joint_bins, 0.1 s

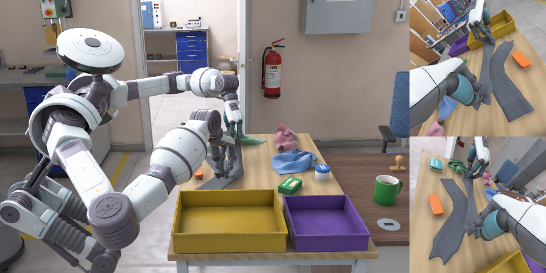R joints 99 59 -52 125 81 -73 9, 643 -158 100, 0 0 -100, 62 78 -1, 0, tips 19 50 153, 32 57 153, 5 64 155. L joints 118 54 -74 112 97 -64 -15, 695 119 100, 0 0 -100, -34 94 0, 0, tips 20 -47 153, 32 -60 154, 6 -61 154. Torso joints 277. Base. Camera 621 -1490 757, -3 93 -37, 100 2 -3

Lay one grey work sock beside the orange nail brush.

127 129 128 130 127 128 129 0 128 128 128 128 128 128 128 128 128 130 130 125 131 128 130 129 1 128 128 128 128 128 128 128 128 128 127 128 128 128
